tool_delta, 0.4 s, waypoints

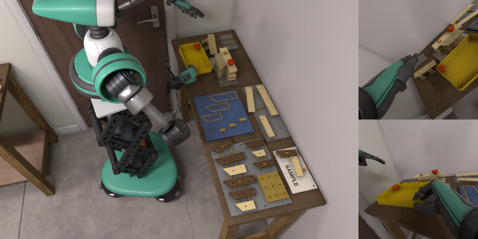R 4 1084 1131, -4 53 85, 94 -26 21, 0, tips 14 41 124, 25 54 125, 4 51 125, -10 43 56, -22 42 51. L -6 965 1409, 0 100 0, -100 0 -5, 29, tips 56 -104 74, 26 -144 97, 5 -152 103, -10 -38 59, -24 -37 54. Base. Camera 2033, -3 81 59, 100 4 0

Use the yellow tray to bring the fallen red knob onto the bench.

R465502531499501500500t500532483i494480490m502488493r500500500l501499501 L500500500500499500501t499500500i500500500m500500500r500501500l500500500 B500500500
